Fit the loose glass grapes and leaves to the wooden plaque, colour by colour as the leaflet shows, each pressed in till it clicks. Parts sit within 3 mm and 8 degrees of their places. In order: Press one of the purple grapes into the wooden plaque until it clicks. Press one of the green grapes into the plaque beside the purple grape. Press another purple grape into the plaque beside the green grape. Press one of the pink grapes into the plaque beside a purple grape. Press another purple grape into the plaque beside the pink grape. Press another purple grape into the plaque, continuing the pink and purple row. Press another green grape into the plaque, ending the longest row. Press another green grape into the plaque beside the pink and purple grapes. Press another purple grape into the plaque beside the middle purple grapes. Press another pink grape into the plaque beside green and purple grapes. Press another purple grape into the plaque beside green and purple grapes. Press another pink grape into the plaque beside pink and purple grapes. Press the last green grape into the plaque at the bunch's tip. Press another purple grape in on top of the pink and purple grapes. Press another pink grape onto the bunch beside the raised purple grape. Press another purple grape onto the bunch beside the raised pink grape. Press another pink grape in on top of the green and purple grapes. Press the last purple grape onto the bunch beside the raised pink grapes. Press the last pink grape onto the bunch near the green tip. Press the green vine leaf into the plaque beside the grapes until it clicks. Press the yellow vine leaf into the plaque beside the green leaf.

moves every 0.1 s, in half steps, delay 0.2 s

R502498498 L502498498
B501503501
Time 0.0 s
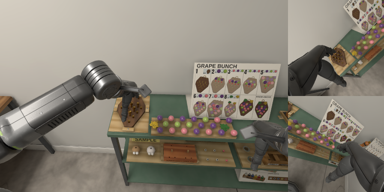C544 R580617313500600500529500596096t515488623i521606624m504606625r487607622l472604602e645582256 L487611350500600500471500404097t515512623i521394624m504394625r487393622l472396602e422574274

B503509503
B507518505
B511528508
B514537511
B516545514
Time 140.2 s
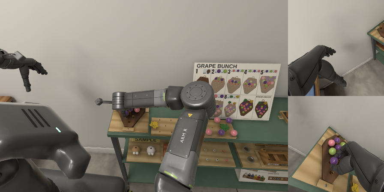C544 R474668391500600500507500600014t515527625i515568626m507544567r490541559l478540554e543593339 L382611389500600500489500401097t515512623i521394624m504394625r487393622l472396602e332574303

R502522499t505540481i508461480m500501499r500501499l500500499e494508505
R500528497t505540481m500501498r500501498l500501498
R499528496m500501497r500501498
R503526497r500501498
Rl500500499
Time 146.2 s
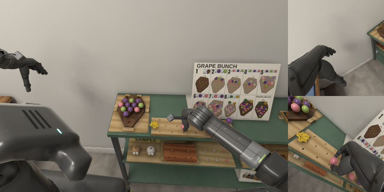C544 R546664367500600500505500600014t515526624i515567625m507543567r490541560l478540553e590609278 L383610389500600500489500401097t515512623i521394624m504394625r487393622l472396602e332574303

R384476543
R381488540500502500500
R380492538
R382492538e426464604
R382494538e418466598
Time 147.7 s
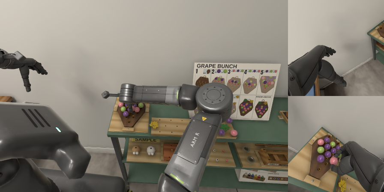C544 R483658390500600500507500600014t515526624i515567625m507543567r490541560l478540553e552590332 L382611389500600500489500401097t515512623i521394624m504394625r487393622l472396602e332574303

hold
hold
R505496496
hold
hold
hold
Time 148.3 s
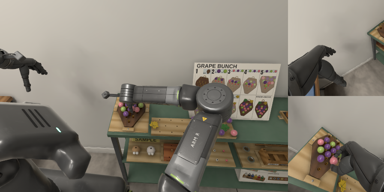C544 R483658390500600500506500600014t515526624i515567625m507543567r490541560l478540553e552590332 L382611389500600500489500401097t515512623i521394624m504394625r487393622l472396602e332574303

R502520499
R502538499e497514508
R500546497
R502532499
R500526497
R503518497
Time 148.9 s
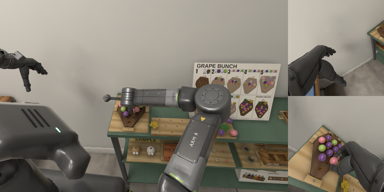C544 R483663390500600500506500600014t515526624i515567625m507543567r490541560l478540553e551592333 L382610389500600500489500401097t515512623i521394624m504394625r487393622l472396602e332574303

R503510497
hold
hold
R500498497
hold
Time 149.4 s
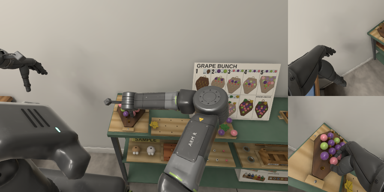C544 R484668390500600500506500600014t515526624i515567625m507543567r490541560l478540553e551595334 L382611389500600500489500401097t515512623i521394624m504394625r487393622l472396602e332574303

R500502497t502515496i502486496l500500501
R502510499t503528491i504473490
R503518497t505539482i507463481m500501499r499501498l500501499
R503524497i507463481m500501498
R503528497t505539482m500501498r500501498l501501498
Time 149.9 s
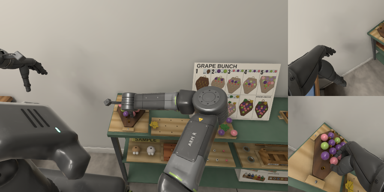C544 R483669390500600500506500600012t515527624i515565625m507543567r490541560l478540554e551596335 L382611389500600500489500401097t515512623i521394624m504394625r487393622l472396602e332574303

R503528497i508463481m500501498r500501498l500501498
Rm500501498
hold
hold
R504512499t502521493i503479493
R504500499t501500500i500499500m500500501e497492500 L503498503
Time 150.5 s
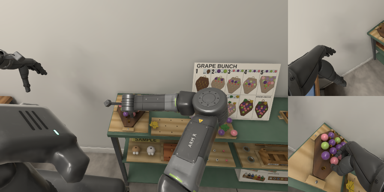C544 R483669390500600501507499600012t515528623i515566625m507545563r490543556l478542551e551597335 L382610389500600500489500401097t515512623i521394624m504394625r487393622l472396602e332574303

R504496499t500499500i500501500
R503492497t500499500i500501500
R506472498t500499500i500502500
R513450497t500498500i500502500
R547444493t500495500i500505500m500499504r500500503l500499501
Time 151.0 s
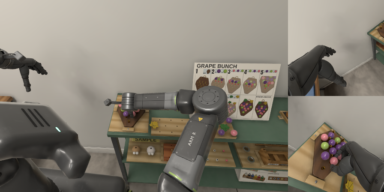C544 R483669390500600500506500600016t515525624i515568625m507545564r490543556l478542551e551595335 L382611389501600500489500401097t515512623i521394624m504394625r487393622l472396602e332574303

R584458490i500503500m500498507r500499504l501497503e563484445
R613478490i500502500m499498507r500499503l501497504e580498431
R623490489t500499501m499500505r500498504l501499505e582508424
R623496489i500501500m500500502r500498504l500500504e578520422
R621498487m500500502l500500503e571522420
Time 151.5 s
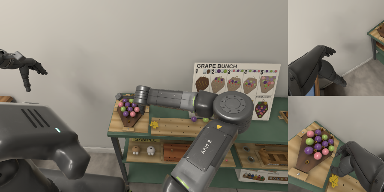C544 R500659389500600500507500600022t515521624i515572625m506543571r490542560l478539555e562592325 L382610389500600500489500401097t515512623i521394624m504394625r487393622l472396602e332574303

R620498489500498500500m500500502r500500502e562524419
R621498490r500500502l501500502e556522417
R623500489
R620498489r500500502
R621498490
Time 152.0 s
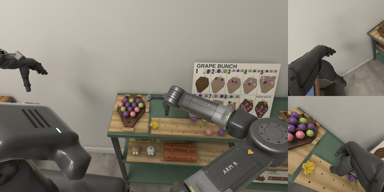C544 R530659387500600500505500600022t515521625i515573625m506543574r490540565l479539559e579597305 L382611389500600500489500401097t515512623i521394624m504394625r487393622l472396602e332574303

R623498489
R620500489e521524442
R620500489e515516450
R616506490
R608514491500498497500
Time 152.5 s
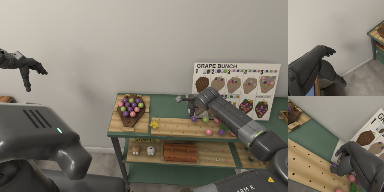C544 R559659384499600500505500600023t515521625i515573625m506543574r490540566l479539560e587604288 L383610389500600500489500401097t515512623i521394624m504394625r487393622l472396602e332574303

R581524493
R549528495
R519520497500500500500
hold
hold
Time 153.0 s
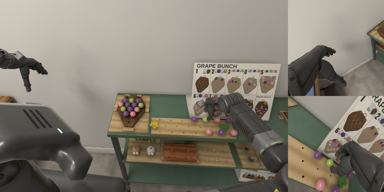C544 R579664383500600500505500600023t515521625i515573625m506543574r490540566l479539560e589608281 L383610389500600500489500401097t515512623i521394624m504394625r487393622l472396602e332574303

hold
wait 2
R496498501
hold
hold
R499498498
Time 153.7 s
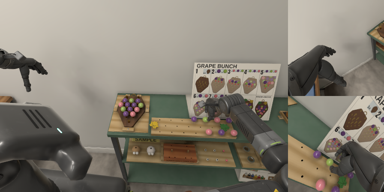C544 R579665383500600500505500600023t515521625i515573625m506543574r490540566l479539560e589609281 L383610389500600500489500401097t515512623i521394624m504394625r487393622l472396602e332574303

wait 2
R499514498
R499530498
R500538497
R500532500t500503500i500498500
R500520500t500509500i500493500
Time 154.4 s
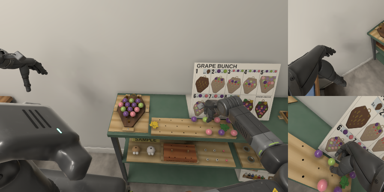C544 R579669383500600500505500600023t515521625i515573625m506543574r490540566l479539560e589609281 L383610389500600500489500401097t515512623i521394624m504394625r487393622l472396602e332574303

Rt500511500i500489500
R499500498t500502500i500499500
Rt501504498i501497499m500500498r500501498l500500498
Rm500500497r500500497
Rt501507499i501493499m500500497r500500497l500500497
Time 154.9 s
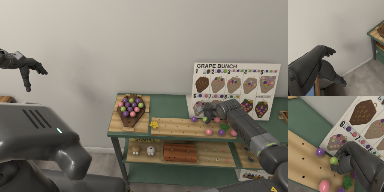C544 R579672383500600500505500600015t515526625i515569626m506543574r490540566l479539560e589610282 L383610389500600500489500401097t515512623i521394624m504394625r487393622l472396602e332574303

Rt500506499m500500497r500500497
R500492500m500500497r500500497l501500498
R499482498m500500497r500500497l501501498
R497472500m500500497r500501498l500501498
R494466500
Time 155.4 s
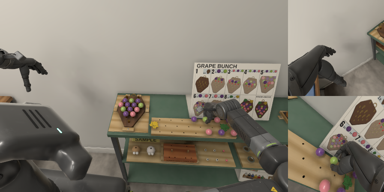C544 R580672383500600500505500600013t515527624i516568625m506544569r490540561l479539556e589610282 L383610389500600500489500401097t515512623i521394624m504394625r487393622l472396602e332574303

R484458500
R467450502r500501499l500500499
R440448501e495480510
R412454502e493474519
R392464501e491472526
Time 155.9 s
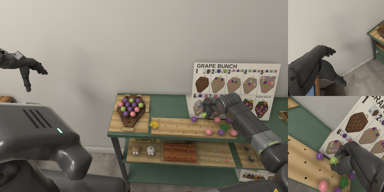C544 R575663383500600500505500600013t515527624i516568626m506544566r490541559l478540554e589609281 L383610389500600500489500401097t515512623i521394624m504394625r487393622l472396602e332574303

R382478499e487472537
R380488498
R380492498
R381496497
R378494497e470468563
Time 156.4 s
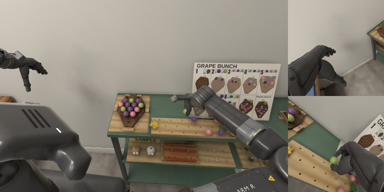C544 R549657383500600500505500600013t515527624i516568626m506544566r490542559l478540554e587602288 L383610389500600500489500401097t515512623i521394624m504394625r487393622l472396602e332574303

R380494498e461464571
R381492497500502500500e454464575
R378494497e446464578
R380496496e438470581
R380496498e432474580
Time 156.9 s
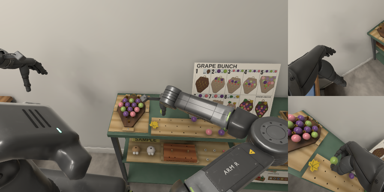C544 R520656383500600500506500600013t515527624i516568626m506544566r490542559l478540554e579595304 L382610389500600500489500401097t515512623i521394624m504394625r487393622l472396602e332574303

R381498497e426476577
R384498497e420476572
R387500498e411480569
R404506496e422490557
R429510498501500502500e440496541
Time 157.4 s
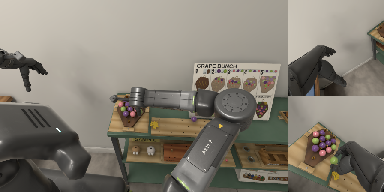C544 R491655382501600500506500600013t515527624i516568626m506544566r490542559l478540554e561588324 L382611389500600500489500401097t515512623i521394624m504394625r487393622l472396602e332574303

R462512499t501506499e466504524
hold
hold
R503498497
hold
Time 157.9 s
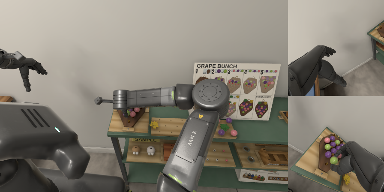C544 R478658383500600500506500600013t515527624i516568626m506544566r490542559l478540554e549587333 L382610389500600500489500401097t515512623i521394624m504394625r487393622l472396602e332574303

R500498497
hold
R503498497
R505498496
hold
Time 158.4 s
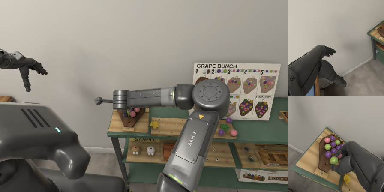C544 R478658382500600500506500600013t515527624i516568626m506544566r490542559l478540554e549587333 L382611389500600500489500401097t515512623i521394624m504394625r487393622l472396602e332574303

hold
hold
R503518497
R503538497500502500500
R505546496
R503534497
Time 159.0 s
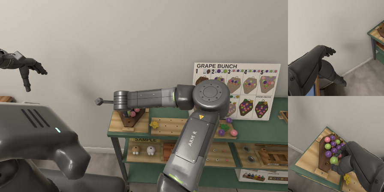C544 R478660382500600500506500600013t515527624i516568626m506544566r490542559l478540554e549588333 L382610389500600500489500401097t515512623i521394624m504394625r487393622l472396602e332574303

R503524497
R502518499
R502512499
hold
hold
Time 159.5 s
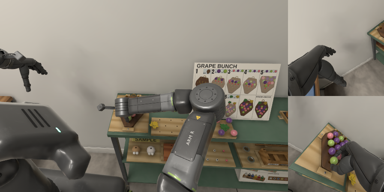C544 R478668382500600500507500600013t515527624i516568626m506544566r490542559l478540554e549593335 L382611389500600500489500401097t515512623i521394624m504394625r487393622l472396602e332574303

hold
R503504497t502515496i501484495
R503514497t504529490i504471489
R502522496t505540482i507461481m500501499r499500499l500501499e497510505
R502528496t505540481m500501498r499501498e494508508
R503528497m500501498l500501498e492510507
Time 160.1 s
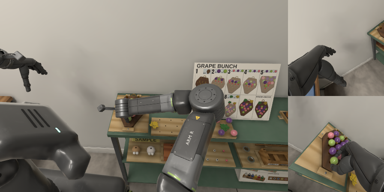C544 R478669382500600501507499600012t515528624i515567625m506544566r490542559l478540554e549594336 L382610389500600500489500401097t515512623i521394624m504394625r487393622l472396602e332574303

Rt505540481m500501498r500501498
hold
hold
R504512499t502521493i503479493
R504500499t501500500i500499500m500500501r500500501
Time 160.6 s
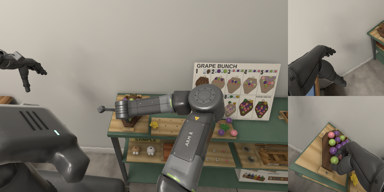C544 R478670382500600502507498600012t515529624i515567625m506545563r490543557l478542551e548594336 L382610388500600500489500401097t515512623i521394624m504394625r487393622l472396602e332574303

R504496499t500499500i500501500
R504492499t500499500i500501500
R506470498t500499500i500502500
R516448497t500498500i500503500
R548444498t500494500i500506500m500499503r500498503l500499503
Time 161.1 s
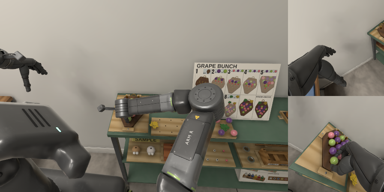C544 R478669382500600500507500600016t515526624i515569625m506545564r490543557l478542551e548593336 L382611389500600500489500401097t515512623i521394624m504394625r487393622l472396602e332574303

R585460498503498500500i500503500m500498506r500498504e569484443
R615478498i500501500m500499507r500500504l501497504e587498427
R623490499503500500500t500499500m500500506r500500504l501498503e591514421
R626496499503500500500m500500504r500501503l501499503e587526417
R625498500r500500502e580524412
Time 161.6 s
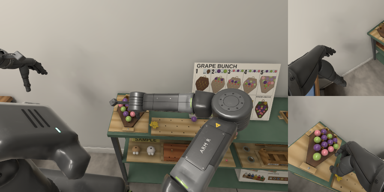C544 R495659382500600502506498600022t515521624i515573625m506544571r490541561l478539555e561589325 L382610389501600500489500401097t515512623i521394624m504394625r487393622l472396602e332574303

R623498499504498499500r500500502l500500502e567526413
R623498499
R626500499504500499500r500499501l500500502
R625498500504500499500r500499501
R625498500504500499500m500500501
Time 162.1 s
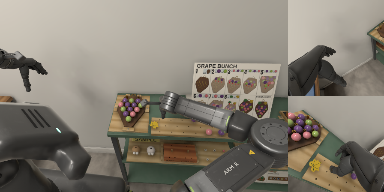C544 R525659383500600504505496600022t515521624i515573625m506543574r490541565l478539559e579596304 L382610389500600500489500401097t515512623i521394624m504394625r487393622l472396602e332574303

R622500500e528530428
R619506500503500500500e522528436
R611514499504500499500e515524447
R582524500e511526467
R551528501e507522483
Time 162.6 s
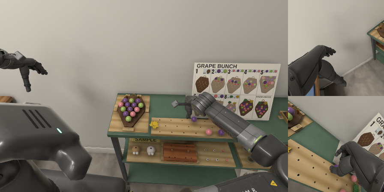C544 R555660383500600507505493600022t515521624i515573625m506543574r490540566l478539560e588604286 L383610389500600500489500401097t515512623i521394624m504394625r487393622l472396602e332574303

R521520500e505518493
Re502508496
hold
hold
hold
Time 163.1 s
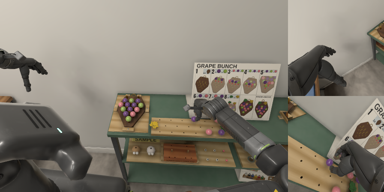C544 R565665383501600508505492600022t515521624i515573625m506543574r490540566l478539560e589609281 L383610389500600500489500401097t515512623i521394624m504394625r487393622l472396602e332574303

hold
hold
R498498501
R497498503
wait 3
R500516497
R500532497
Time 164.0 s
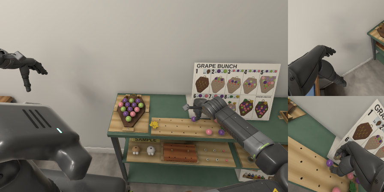C544 R565665383501600508505492600022t515521624i515573625m506543574r490540566l478539560e589609281 L383610389500600500489500401097t515512623i521394624m504394625r487393622l472396602e332574303

R499540498501500502500
R500532500t500502500i500498500
R499520498t500508500i500493500
R499508498t500511500i501489500
Rt500501500i500499500
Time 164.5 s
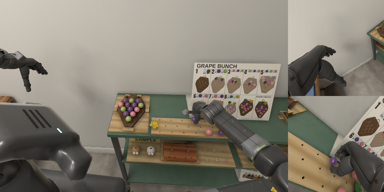C544 R565672383500600509505491599021t515522624i515572625m506543574r490540566l478539560e589611282 L383610389500600500489500401097t515512623i521394624m504394625r487393622l472396602e332574303

Rt500504499i500497499m500500498r500500498l501501498
Rm500500497r500500497
Rt501506499i501494499m500500497l501500497
Rm500500497r500500497l500500498
R500492500m500500497r500500497l500500498
R500482500m500500497l500500498
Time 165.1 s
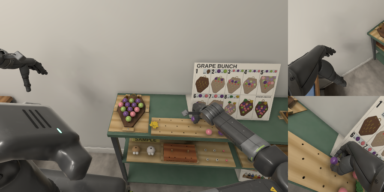C544 R564673383500600509505491599014t515527624i515568625m507543572r490540563l479539557e589611282 L383610389500600500489500401097t515512623i521394624m504394625r487393622l472396602e332574303

R497472500m500500497r500501498l500501498
R494464500
R484458500
R467452502
R442450503e493476519
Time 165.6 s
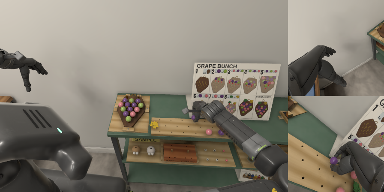C544 R564668383500600509505491599014t515527624i516568625m507544567r490541560l478540554e589610281 L383610389500600500489500401097t515512623i521394624m504394625r487393622l472396602e332574303

R416448507e489468536
R397458510e482462553
R387472510e475464566
R386480512e471464570
R383484511e463464577
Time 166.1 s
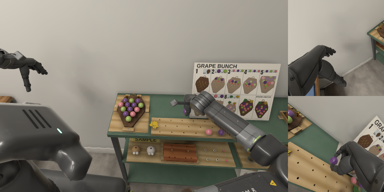C544 R549657385500600509505491599014t515527624i516568625m507543567r490541560l478540554e587604288 L383610389500600500489500401097t515512623i521394624m504394625r487393622l472396602e332574303

R384486516
R384486521
R388490526
R387492532e428470588
R390494537e419470586
